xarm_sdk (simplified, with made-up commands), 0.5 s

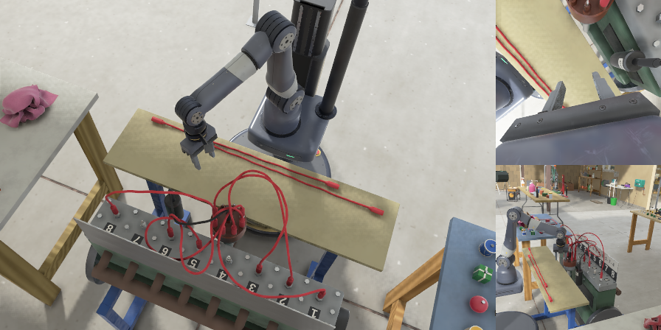R 444 -145 153, 8 19 -98, 94 -35 1, 55. Base. Camera 1100 217 1419, -47 -15 -87, -37 93 4
arm.set_servo_cartesian([443.7, -144.6, 153.0, 179.6, -12.1, 69.7])
arm.set_gripper_position(421)
base.move(0.0, 0.0, 0.0)

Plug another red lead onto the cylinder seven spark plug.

arm.set_servo_cartesian([381.5, -230.4, 136.6, 179.6, 9.5, 76.3])
base.move(-0.1, 0.1, 0.0)
